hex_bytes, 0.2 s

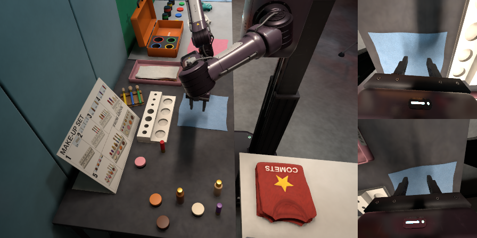R 109 881 1039, 0 100 0, 97 0 -26, 50. L 67 882 870, 0 100 0, -97 0 25, 50. Base. Camera 963, -2 74 67, 100 3 0

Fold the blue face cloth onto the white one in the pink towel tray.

7FD8047FF8008008008B18017FC7FF8008008008AA7AB7DE8D5
